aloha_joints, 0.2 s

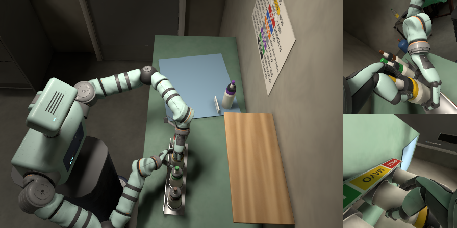R joints 61 23 -54 104 37 -60 -15, 542 98 96, 84 9 -53, -11 99 -1, 50, tips 14 7 105, 18 70 106, 3 69 105. L joints 89 56 -65 88 135 -76 -16, 545 96 175, 0 0 -100, -10 99 0, 35, tips 17 -15 104, 20 -63 105, 4 -62 105. Torso joints 205. Base. Camera 621 -439 1306, -11 54 -83, 98 20 0
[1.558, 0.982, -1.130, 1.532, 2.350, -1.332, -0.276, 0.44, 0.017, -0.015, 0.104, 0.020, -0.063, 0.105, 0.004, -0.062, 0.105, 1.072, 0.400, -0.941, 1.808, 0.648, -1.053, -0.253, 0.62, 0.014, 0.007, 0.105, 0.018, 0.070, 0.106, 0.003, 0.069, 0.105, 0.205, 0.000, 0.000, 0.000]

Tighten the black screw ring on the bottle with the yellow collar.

[1.553, 0.943, -1.108, 1.463, 2.435, -1.430, -0.390, 0.25, 0.010, -0.050, 0.091, 0.019, -0.045, 0.100, 0.005, -0.046, 0.099, 1.074, 0.406, -0.943, 1.808, 0.655, -1.038, -0.265, 0.44, 0.016, 0.043, 0.096, 0.017, 0.047, 0.101, 0.004, 0.055, 0.102, 0.205, 0.000, 0.000, 0.000]
